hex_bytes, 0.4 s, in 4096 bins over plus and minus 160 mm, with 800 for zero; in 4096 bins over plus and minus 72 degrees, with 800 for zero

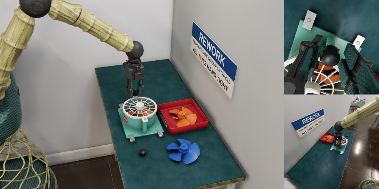R -36 913 1319, 0 100 -1, 92 0 38, 39. Camera 1025, 0 58 82, 100 0 0

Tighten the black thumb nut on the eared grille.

8027FC8007F57FE2C2A6B
